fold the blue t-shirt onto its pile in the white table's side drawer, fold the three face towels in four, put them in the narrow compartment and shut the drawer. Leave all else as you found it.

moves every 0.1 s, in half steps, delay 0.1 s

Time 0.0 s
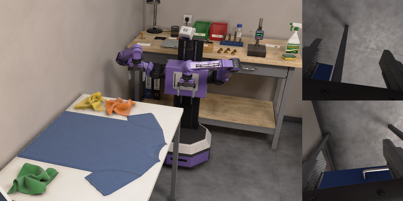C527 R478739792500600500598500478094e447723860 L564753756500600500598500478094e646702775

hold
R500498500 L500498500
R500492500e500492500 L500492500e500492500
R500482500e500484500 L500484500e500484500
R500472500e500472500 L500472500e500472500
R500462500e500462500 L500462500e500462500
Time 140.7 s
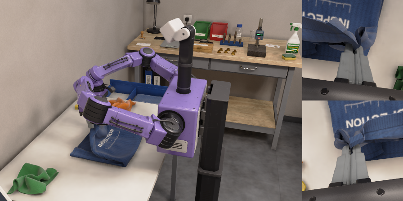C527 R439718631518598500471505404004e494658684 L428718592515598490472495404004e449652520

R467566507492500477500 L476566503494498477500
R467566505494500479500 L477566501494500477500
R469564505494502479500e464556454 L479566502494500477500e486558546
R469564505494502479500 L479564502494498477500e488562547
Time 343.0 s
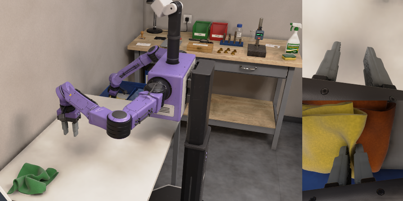C527 R434779779487596525470521407014e510678759 L408713570500600500404500527040e470664514

R497498489493500504519
R497498489493500502500
R498498491493500502511e510506503
R497498491493500502500
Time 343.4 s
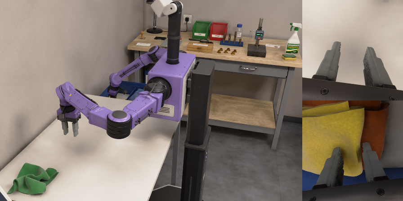C527 R434779778485596522470516406044e511678759 L408713570500600500404500527040e470664514

R498496491493500502500
R496488486491500503500
R495476482486500504500
R497454491487500502500
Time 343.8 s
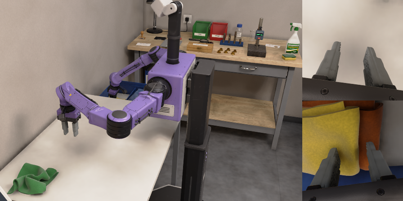C527 R433778776484597518470513406044e512679759 L408713570500600500404500527040e470664514

R502434501490500499500
R503420511493500496500
R507412517493500496500
R517406520493500496500e540464518
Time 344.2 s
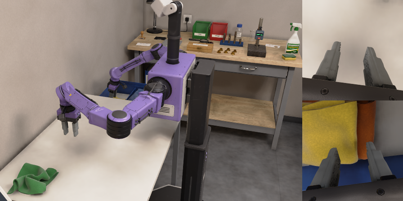C527 R434767776485598513470507405044e516673762 L408713570500600500404500527040e470664514

R531398522495500496500e554466522
R541394523495500496500
R549392525495500496500
R549390525495500496500
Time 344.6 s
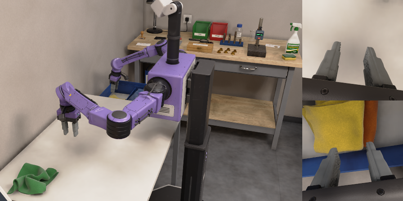C527 R439751780486598510470505405044e525668765 L408713570500600500404500527040e470664514

R548396523495500496500
R535424517495500496500
R522456511
R509482505
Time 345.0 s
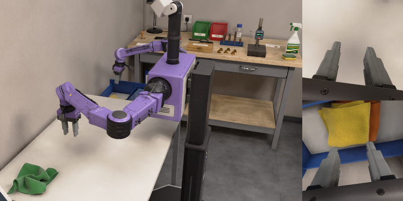C527 R445738783487599507470503405044e532664767 L408713570500600500404500527040e470664514

hold
hold
hold
L495500490500484500503
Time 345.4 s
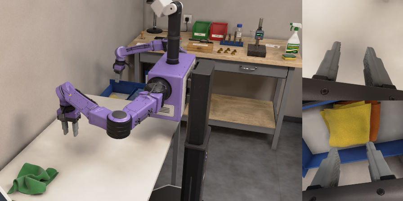C527 R445738783488599507470503405044e533664767 L408713570500600500404500527040e470664514

L487502480500470500506
L479502471500456500500
L476504468500450500503
L477502466500448500500
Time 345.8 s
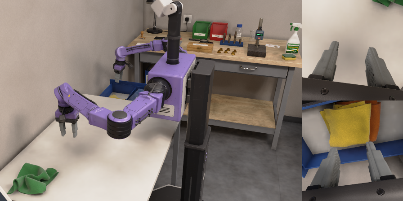C527 R445737783488599507470503405044e533664767 L406713567500600500400500509049e470664514

L477502466500446500500
L477502466500448500500
L477502466500448500505
L477504466500448500500
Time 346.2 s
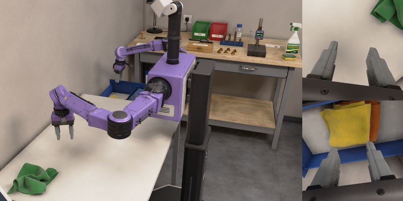C527 R445737783488599507470503405044e533664767 L402713562500600500402500481054e471664513

L476504468500448500503
L477504466500446500500
L476502468500448500500
L477502466500448500500
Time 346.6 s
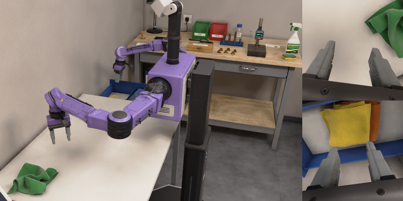C527 R445737783488599507470503405044e533664767 L399714557500600500411500455057e471664513

L477502466500448500505
L477502466499448502500
L477502466499448502503
L477502466499448502500
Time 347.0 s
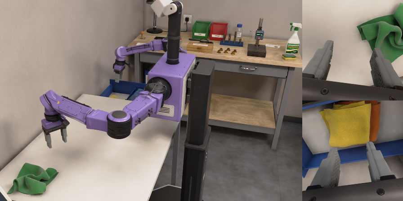C527 R445737783488599507470503405044e533664767 L396714552500600500424500435065e470664514

L476502468500448500503
L476504468500446500500
L476504468500446500500
L479504466500448500500
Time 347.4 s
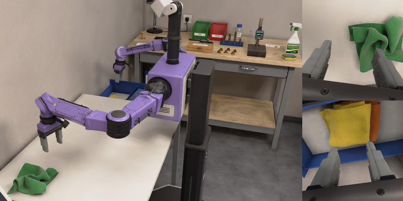C527 R445737783488599507470503405044e533664767 L391715546500600500448500414068e469664514

L478502468500450500500
L484502476500464500500
L491500487500478500503
L497500495
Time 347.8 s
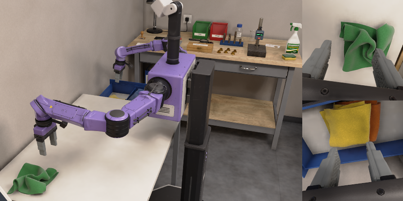C527 R445737783488599507470503405044e533664767 L389715543500600500467500406069e468663515

hold
hold
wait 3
L506528500501500504490
L515556498502500509480
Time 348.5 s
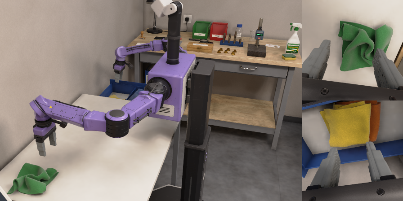C527 R445737783488599507470503405044e533664767 L389715542500600500469500405071e468663515

L523584499504500514500
L525594499506500516491
L527596500506500516500
L527596500506500516490
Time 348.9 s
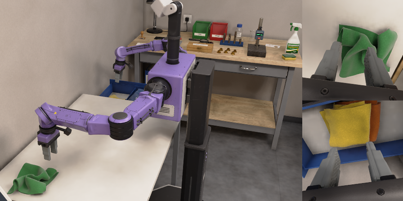C527 R445737783488599507470503405044e533664767 L392727542494600502470500405042e475666512

L527596500506500516500
L525592499506500514500
L519566499505502512500
L511538499
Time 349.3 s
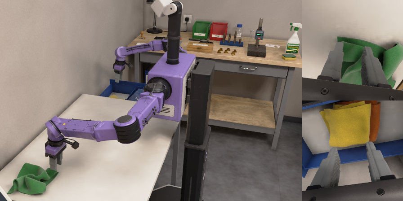C527 R445738783488599507470503405044e533664767 L396741542486599505470500405032e480667509

hold
hold
hold
hold
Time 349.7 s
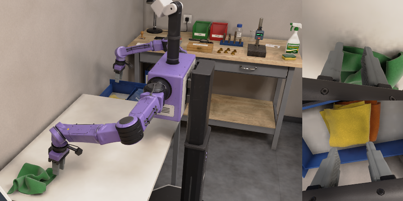C527 R445738783488599507470503405044e533664767 L396745542483598506469500405032e481667509

L496516499497498495500
L494530498495498488500
L490544497494500484500
L488546498495500482500
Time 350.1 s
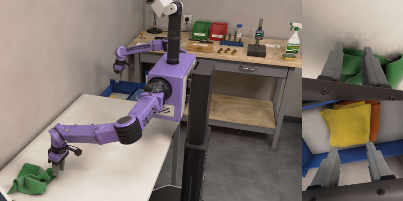C527 R445737783488599507470503405044e533664767 L396747542486599504469500405032e479667510

L485536500494500486500
L484522504495500488500
L482508505496500493500
L479502508498500493500
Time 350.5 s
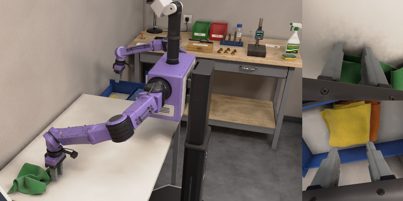C527 R445737783488599507470503405044e533664767 L393753542495600502469500405032e470668514

L477500508498500493500
L477502508498500493497
L477502508
L479502506497500495500
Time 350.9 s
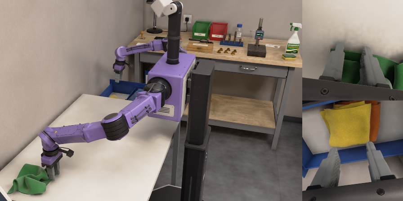C527 R445738783488599507470503405044e533664767 L390753543498600501469500405029e465668517

L486504504
L493506502
L498510499
L500510500
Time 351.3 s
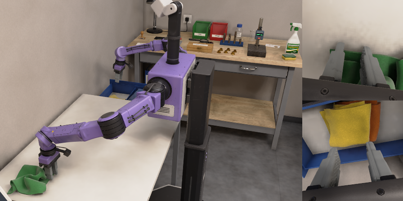C527 R445738783488599507470503405044e533664767 L388754544500600500469500405029e462668519

hold
hold
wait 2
L501506498501500498495
hold
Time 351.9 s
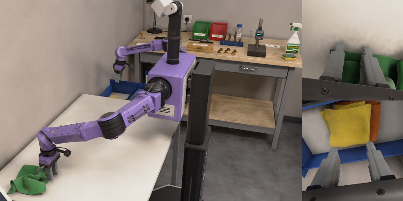C527 R445737783488599507470503405044e532664767 L388754544500600500469500405029e462668519

hold
hold
hold
L500506500500500500495
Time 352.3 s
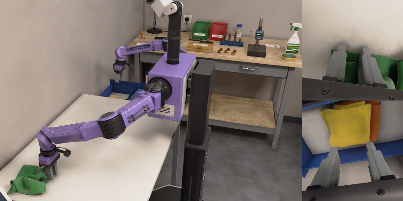C527 R445738783488599507470503405044e533664767 L388754544500600500469500405024e462668519

hold
hold
hold
L500506500501500498494
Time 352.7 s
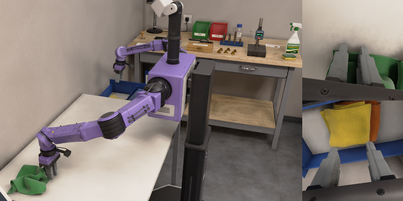C527 R445737783488599507470503405044e533664767 L388754544500600500469500405019e462668519

hold
L501506498501500498496
hold
hold
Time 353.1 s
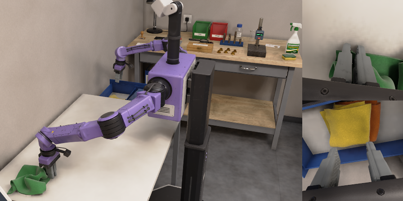C527 R445737783488599507470503405044e533664767 L388754544500600500470500405010e462668519

L501506498500500500497
L501506498500500500497
hold
hold
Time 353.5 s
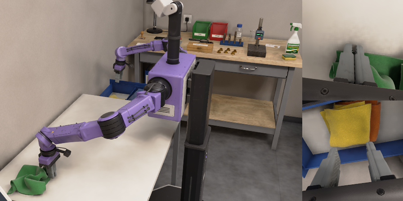C527 R445737783488599507470503405044e533664767 L388754544500600500469500405006e462668519

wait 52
R502490494 L510496501
R505482489 L520488504
R508474486 L530478505
R511470483 L536472506
R516466475498494499500 L546474514500500500495
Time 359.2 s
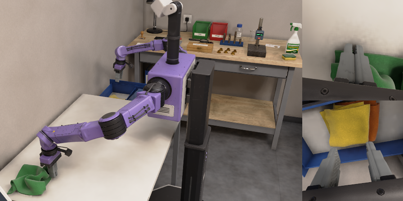C527 R445736782488599507470503405044e534663767 L390753544500600500469500405005e464667517

R519464466499486498500 L556482521
R517464457497480497500 L565490526
R518464453497476495500 L569492527
R519464451495476494500 L569492529
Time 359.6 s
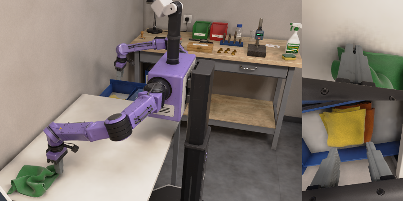C527 R448730777488599506476503403044e538662767 L399749547500600500469500405003e472667513

R519464451495474494500 L569492529
R520464454495474494500 L571494529
R519464451495474494500 L569494533
R515468436496470493500 L562496550
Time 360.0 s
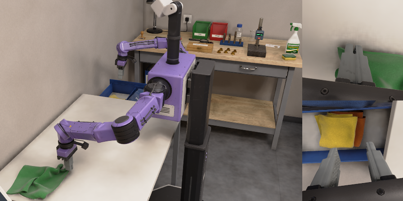C527 R451725771490599502488501401044e540661768 L408748551500600500469500405003e477667510

R512472418498466493500 L553498572
R510476403500460492500 L546500591
R508480396500458492500 L543500601
R509480394500456492500 L544500603
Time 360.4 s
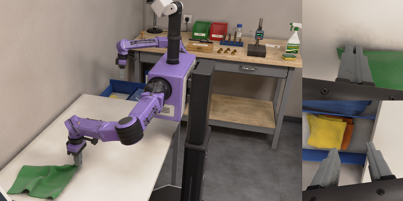C527 R453720758493600500507500400044e540660767 L418748562500600500469500405003e478668510

R509480394500456492500e470492497 L544500603
R509480392500456492500 L544500603
R509480394500458492503 L542500602
R503486399500460494500 L536500603
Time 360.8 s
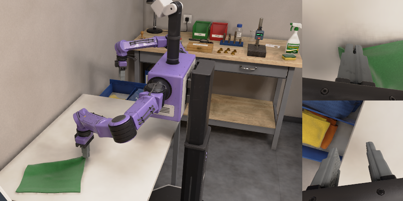C527 R455717741498600500530500405044e535658767 L424748578500600500469500405003e470667514

R497490407501464496504 L528502600e432502546
R492492410501468498500 L523502599
R490494414501470498500e447490488 L518504599
R490494414498472499500 L518504599
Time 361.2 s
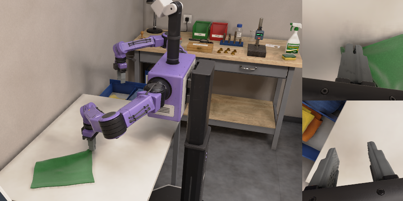C527 R454715727500600500548500412048e528655765 L429748593500600499469500405003e459667521

R490496416498470499505 L518504599
R490496416498472499500 L518504599
R490496416500470500500 L516502599
R490494414500470500500 L519502597e440506582
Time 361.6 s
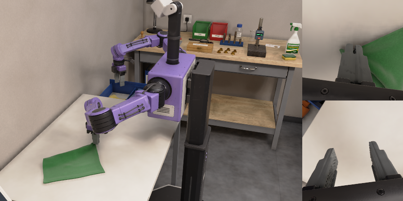C527 R453714716500600500559500419053e522654764 L431749606500600500469500405003e451667529

R488494413500470500504e437490473 L517502597
R488494413500470500500 L519504597
R490496414500472500503 L518504599
R490496416498472501500 L518502599
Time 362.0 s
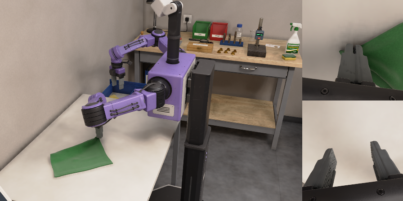C527 R451713701501600501572500431060e510651758 L434749623500600500470500405003e440669545

R491496418498472501500 L516502594
R493498439 L512502570
R496498463500488500500e474502484
hold
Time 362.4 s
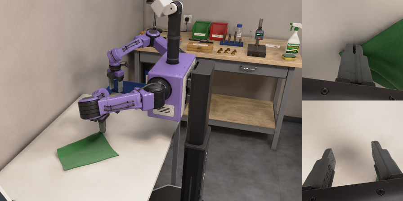C527 R450713690500600500581500441060e502650754 L436750636500600500469500405003e435668557

R499498496500498500500
hold
R500500500
hold
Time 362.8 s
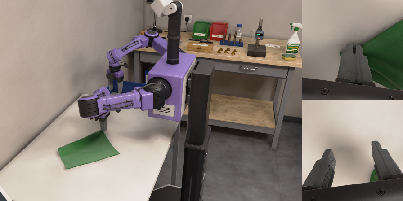C527 R450713688500600500582500442060e502651754 L436750637500600500469500405003e435668557

L499506504500492500500
L498512508500484500500
L498520514500476500500
L498520514500474500510e497516518
L498516514500480500507e497514516
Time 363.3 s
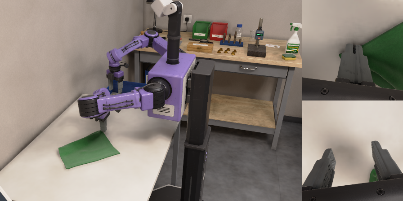C527 R450713688500600500582500442060e502651754 L436751638500600500477500403003e434669559

L497508510500488500508
L498502508
L498500506500498500509
L500500508
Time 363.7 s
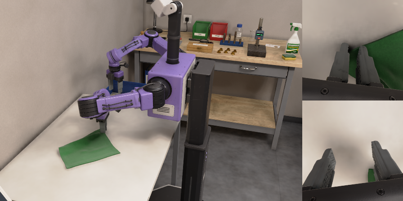C527 R450713688500600500582500442060e502651754 L436753640500600500484500401017e434670561

L500500508500500500508
L500500508
L498496506500502500503
L499476504500504500500
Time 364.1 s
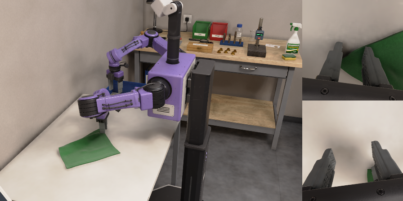C527 R450713688500600500582500442060e502651754 L435753641500600500484500401037e434670562

L498454499500506500503
L499436496500508500500
L498428491500510500505e502468478
L497432476500520500500
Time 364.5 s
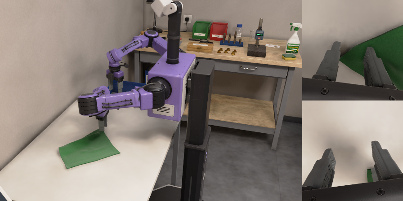C527 R450713688500600500582500442060e502651754 L435748641500600500481500402040e434667561

L494438458500532500504
L490442443500540500500
L490446436500546500504
L491446433500548500500
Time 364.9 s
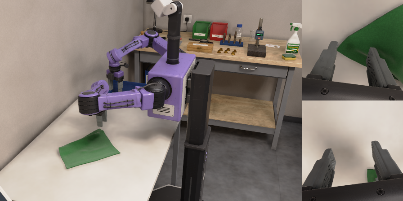C527 R450713688500600500582500442060e502651754 L434737635500600500466500406053e437662552

L491446433498548499504e533486433
L491446433498548499500e535492431
L490446434498548499505
L491446433498548499500
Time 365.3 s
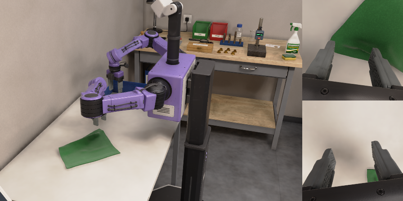C527 R450713688500600500582500442060e502651754 L433729625500600500444500417062e442660541

L489448432498548499504
L489448432498548499500
L489446432500548500504
L491446433500548500500
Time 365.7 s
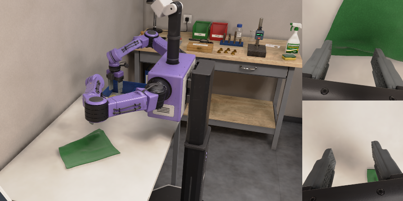C527 R450713688500600500582500442060e502651754 L431721615500600500425500434070e449659532

L490448430500548500500
L488454423498548499500
L483458416498548499504
L481464409498550499500
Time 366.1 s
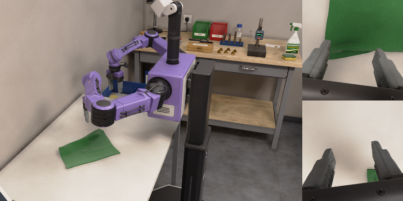C527 R450713688500600500582500442060e502651754 L430713604500600501411500455074e457659523

L481466404498550499500
L481468403498550499500
L479468402498550499503
L479468402498548499500
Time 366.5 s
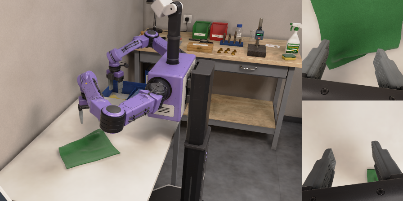C527 R450713688500600500582500442060e502651754 L427707590500600501402500480077e468661515

L479468402498550499500
L479468402500548500500
L480468400500550500503
L479466402500550500500
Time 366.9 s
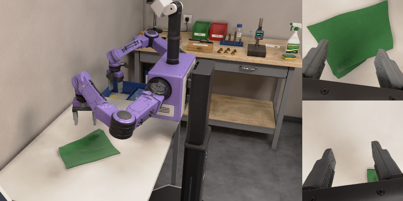C527 R450713688500600500582500442060e502651754 L424703577500600500400500503077e475663512

L480468406498548499500
L485476431498534499500
L492486458498520499500
L497496482
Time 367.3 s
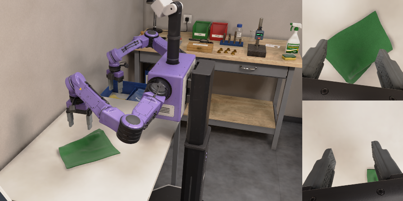C527 R450713688500600500582500442060e502651754 L421698562500600501404500529080e482666509

hold
hold
hold
R490506476500484500497 L514514517498488499494
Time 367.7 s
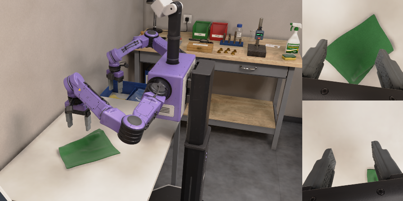C527 R450713688500600500582500442060e502651754 L421698561500600500405500531080e482666509

R479512452500468500500 L528528531496476499488
R469518428500454500497 L541542546493466496500
R466520419500450500497e433520446 L545548551493462496494
R465520416500448500500e434522443 L547548554493460496500
